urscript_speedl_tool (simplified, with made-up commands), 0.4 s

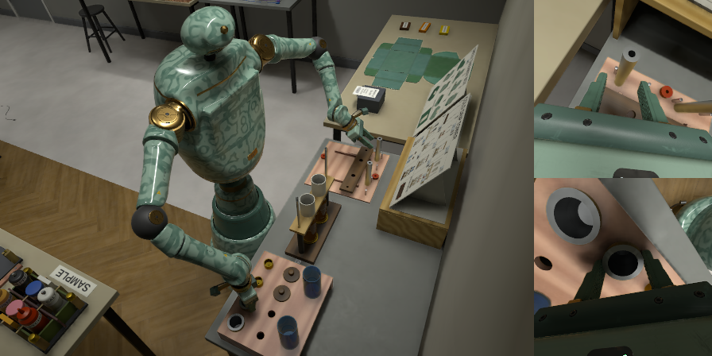R -199 1164 566, 0 100 0, -53 0 85, 55. L 335 1127 1266, 69 71 -16, -22 0 -97, 46. Base. Camera 1234, -8 72 69, 99 11 0

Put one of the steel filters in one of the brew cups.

right: speedl(in_tool([-0.002, 0.000, -0.098, 0.00, 0.00, 0.00]), a=5)
right: rq_move(150)
left: speedl(in_tool([0.000, 0.000, 0.000, 0.00, 0.00, 0.00]), a=5)
left: rq_move(147)
set_base([0.000, 0.000, 0.000])
